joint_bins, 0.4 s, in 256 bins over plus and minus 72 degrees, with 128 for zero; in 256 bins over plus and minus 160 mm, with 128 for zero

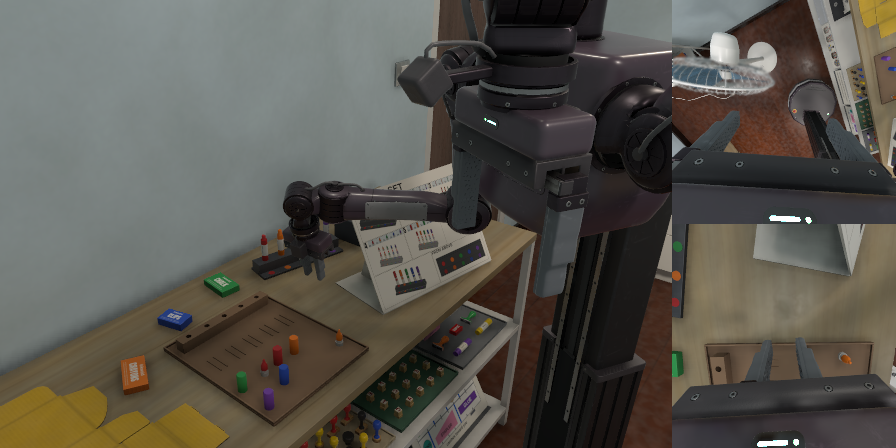R joints -12 5 28 102 -4 -100 123, 318 -445 928, -18 -12 -98, -55 83 -1, 29. L joints -2 144 19 105 -84 55 119, 397 345 1416, 0 0 -100, 0 -100 0, 110. Torso joints 923. Base. Camera 670 701 1647, -30 -84 -44, -94 34 -1

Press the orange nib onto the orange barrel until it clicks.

114 128 98 134 132 135 153 66 128 128 128 128 128 128 128 255 128 128 128 128
